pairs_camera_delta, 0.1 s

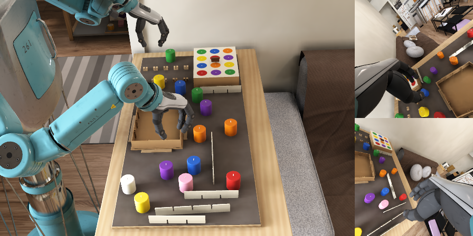R -11 30 1101, 7 78 62, 84 -38 38, 37, tips 15 20 124, 24 71 125, 6 72 125. L -82 -249 1465, 6 78 62, -99 10 -4, 37, tips 15 -20 124, 24 -72 125, 6 -73 125. Base. Camera 997, -6 -78 -62

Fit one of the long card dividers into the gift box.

R: position x=+6 y=-1 z=+1 rotation rx=-0.6 ry=-7.8 rz=-6.2 grip=-10 thumb thumb_x=+0 thumb_y=+6 thumb_z=+0 index index_x=+0 index_y=-3 index_z=+0 middle middle_x=+0 middle_y=-3 middle_z=+0 | L: position x=+21 y=-5 z=+3 rotation rx=-0.3 ry=-1.6 rz=-2.0 grip=-4 thumb thumb_x=+0 thumb_y=-1 thumb_z=+0 index index_x=+0 index_y=+2 index_z=+0 middle middle_x=+0 middle_y=+2 middle_z=+0 | base forward=+0 left=+0 turn_left=+0.0
